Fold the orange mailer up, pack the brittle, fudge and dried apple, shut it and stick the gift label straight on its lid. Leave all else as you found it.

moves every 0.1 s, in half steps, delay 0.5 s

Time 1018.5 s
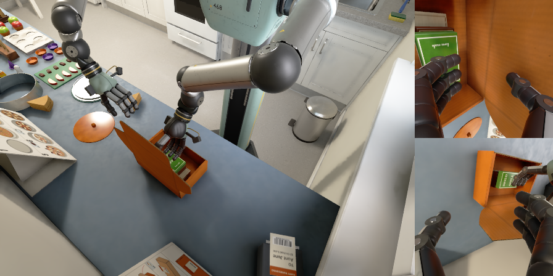C555 R426650384549580464565440454087t500443646i523549647m500548647r477549647e398572483 L467671351458574447454432442065t500542645i523460646m500460646r477459646e537571347

R508472448542550421500t500510500i500496500m500496500r500496500
R507474454540540428500t500510500
R508482473524524454500t500503500i500499500m500499500r500499500
Rt500508499i500494499m500494499r500494499
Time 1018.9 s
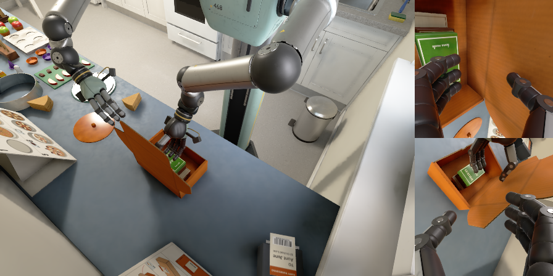C555 R427644373565559452499437422064t500453645i523535647m500535647r477535647e399582482 L467671351458574447454432442066t500543645i523459646m500460646r477459646e537571347

R504496502500502497500t500502500i500499500m500499500r500499500
Rt500504500
Rt500509498i500497499m500497499r500497499
Rt500503500i500501500m500501500r500501500 L503500500
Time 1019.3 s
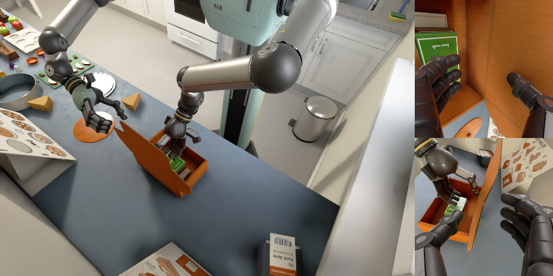C555 R427638363574537444452472417051t500462645i523532647m500531647r477532647e401591477 L467672351458574447454432442066t500543645i523459646m500460646r477459646e537571347

hold
R506498501t500498501
R507498500
L504500502
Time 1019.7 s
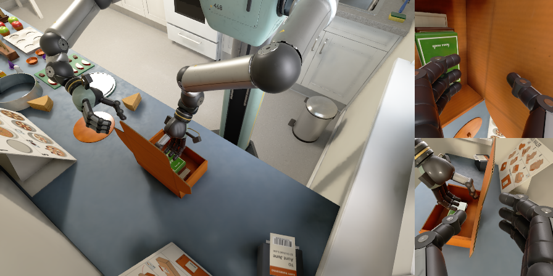C555 R427638364574536444450473417044t500467645i523529646m500529646r477529647e401592477 L467671352458574447454432442066t500543645i523459646m500460646r477459646e537571347

hold
hold
hold
R531498481492500506500 L506518501497500502500
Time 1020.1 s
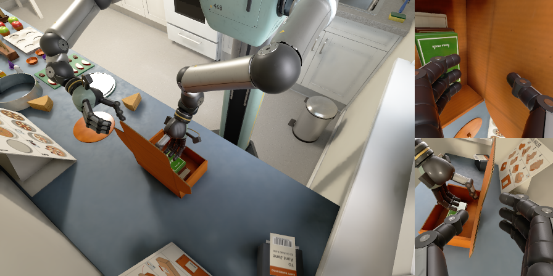C555 R428638363574536444450473417044t500468645i523530646m500530647r477530647e401592477 L467672351458574447454432442066t500543645i523459646m500460646r477459646e537571347

R557500460484500509500 L507538503493500505500
R567502450483500510500 L507544503
R561502455478500513500 L506536501
R540504474454502525500 L506520501
R518508495429506538500e502534552 Lm500497501
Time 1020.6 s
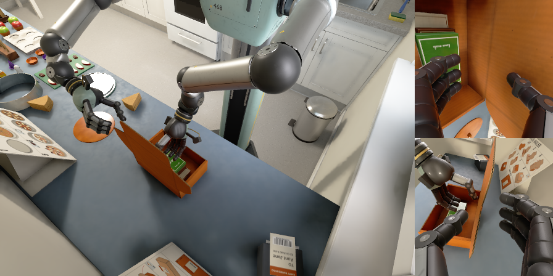C555 R428638363574536443450472418044t500468645i523530646m500530647r477530647e402593477 L467672351458573447454432442066t500543645i523459646m500460646r477459646e537573347

R506508505420508547500 Li500494501m500494501r500495501
R506506505423512550500 L502510499i500492501m500493501r500493501
R510506507433514544500 Li500491501m500491501r500492501
R512506511444514539500 Li500490501m500490501r500491501
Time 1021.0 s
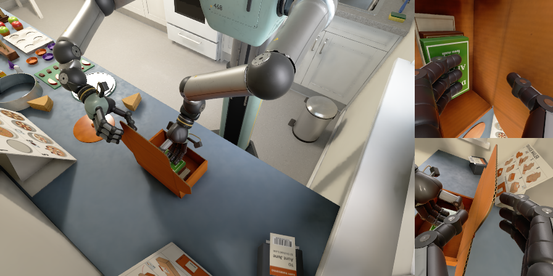C555 R441638352571533438455453424045t500468645i523530646m500530647r477530647e404599475 L468680352457571445456430444062t500543645i523463646m500463646r477463646e536577348

R514508510449516536500i500497500 Li500489501m500489501r500490501
R515512511447520540500 Li500489501m500489501r500489501
R518520515441524552500i500496500 Li500488501m500488501r500489501
R517530517437530559500i500495499e535554507 Li500488501m500488501r500488501
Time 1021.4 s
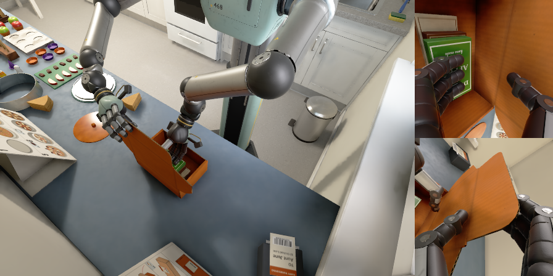C555 R442640353557515419477409466045t500468645i523532647m500530647r477530647e406606487 L468680352457572445455430444061t500543645i523464646m500464646r477464646e536577348

R514542517448532554500t500497500i500494499e537554501 Li500487501m500487501r500488501
R509550513466530541500i500493499 Lm500487500r500488500
R505550504487518516500t500495501 Li500487500m500487500r500487500
R503548498503508498500i500492499 Li500486500m500487500
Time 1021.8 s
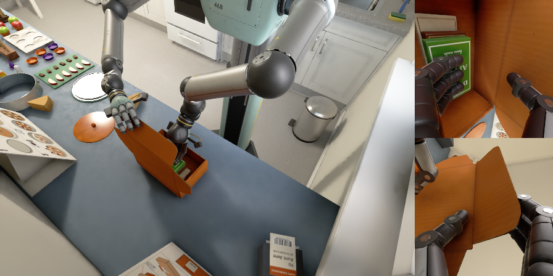C555 R445641356544498410504400504043t500469645i523534647m500530647r477530647e410615493 L468680352457572445455430444063t500543645i523463646m500463646r477463646e536577348

R502532496505502494500i500492499 Lm500487500
Rt500495501i500492498 Lm500487500r500487500
Ri500492498 Li500486500m500487500
R500500500503498500500i500492498 Lm500486500
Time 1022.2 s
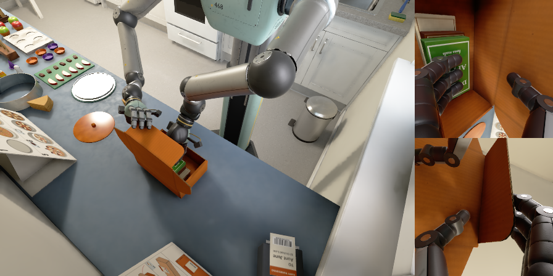C555 R447649359528481406541414530043t500470644i523534647m500530647r477530647e417625493 L467679352457572445455430444064t500543645i523461647m500461647r477461647e536577348

R487474506503492500500 Li500486500r500487500
R472450515505486497500i500493499 Li500486500
R458452524518482480500
R455470529535482463500 Li500486500
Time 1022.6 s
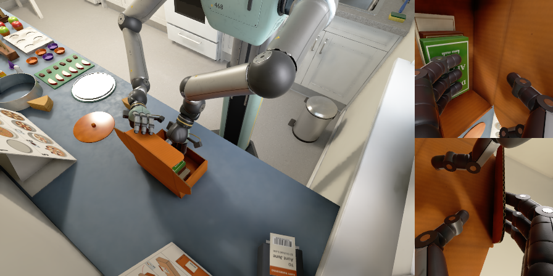C555 R447653359526481405538412528044t500469645i523532647m500530647r477530647e419627493 L467679351457571445455430444065t500543645i523460647m500460647r477460647e536577348

R452478529544484454500t500500499 Lr500487500
R457482526540488457500t500501500i500499500e472446530 Lm500486500
R474488516525492473500t500502500 Li500485500
R493494505510496490500t500502500i500504501
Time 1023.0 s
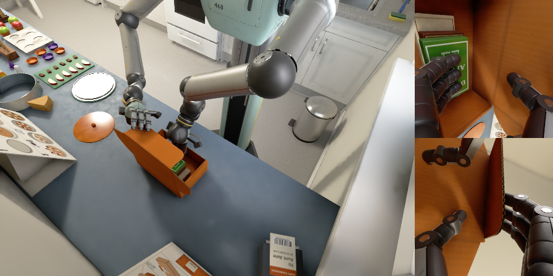C555 R443646361532484407534410527047t500465645i523528646m500530647r477530647e413619497 L467679351457572445456430444066t500543645i523460647m500460647r477459647e536577348

Rt500502500i500505501
hold
hold
hold
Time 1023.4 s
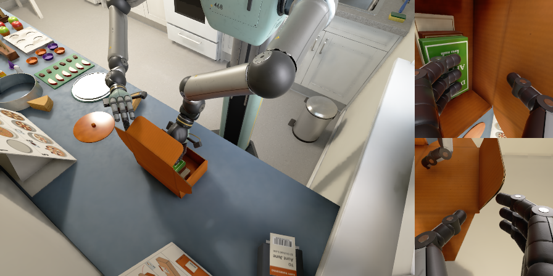C555 R433642367538499408502400502047t500465645i523525646m500530647r477530647e407608504 L467679351457572445455430444066t500543645i523460647m500460647r477459647e536577348

R502500499
R499500498
hold
R502500499
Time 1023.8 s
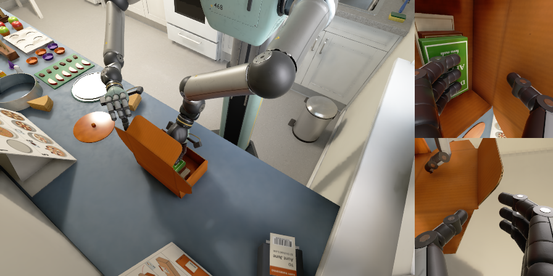C555 R433642368539500408500400500045t500467645i523530647m500530647r477530647e407608504 L467679351457571445455430444066t500543645i523459647m500459647r477459647e536577348

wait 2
R454498528514488502500t500497500i500504500m500503500r500503500
R405502552526476506500t500494500i500507500m500507500r500507500
R376514536532470507500t500491500i500510500m500510500r500510500 L506520501505500497500m500486499
R387532496533470506500t500492500i500508500 L503520500510500493500
R442544445535470507500m500505500 L503522498511500492500
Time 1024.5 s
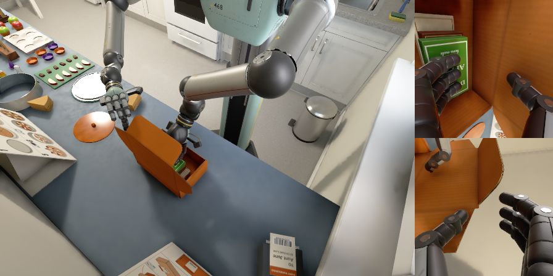C555 R433642368539500408500400500045t500467645i523530647m500530647r477530647e407608504 L467679351457571445455430444066t500543645i523459647m500459647r477459647e536577348

R503550410536470509500 L503522498513500491500
R565544412536470509500 L504522499513500491500
R594530439534474510500 L504522499511500492500
R566516473520486508500 L507520503507500495500m500487500
